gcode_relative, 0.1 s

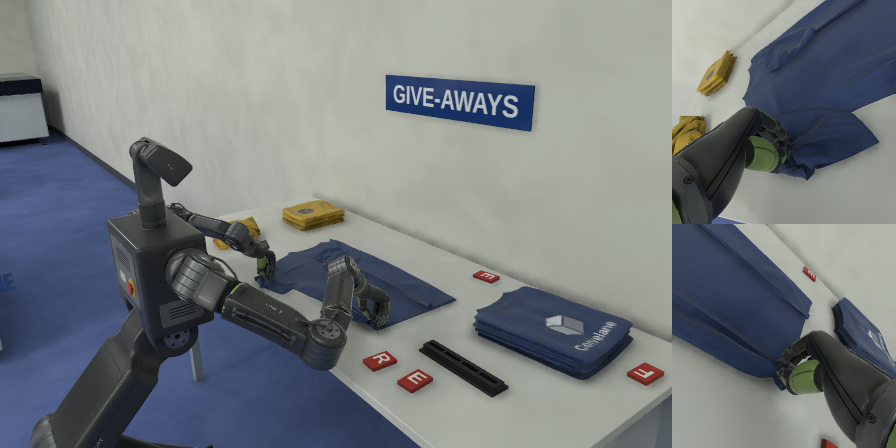R 525 -237 28, 1 0 -100, 100 -1 1, 0, tips 18 50 120, 22 59 126, 5 53 124, -13 51 122, -28 53 109. L 436 231 16, 0 -1 -100, -94 -34 0, 0, tips 15 -46 121, 23 -57 126, 4 -56 125, -13 -51 122, -28 -53 110. Base. Camera -345 -1341 828, 53 78 -34, 82 -58 -3

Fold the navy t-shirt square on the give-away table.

T1 G91 G1 X0.2 Y0.1 Z0.8
T2 G91 G1 X1.0 Y1.0 Z4.3 A0.0 B0.0 C0.0 S0.1
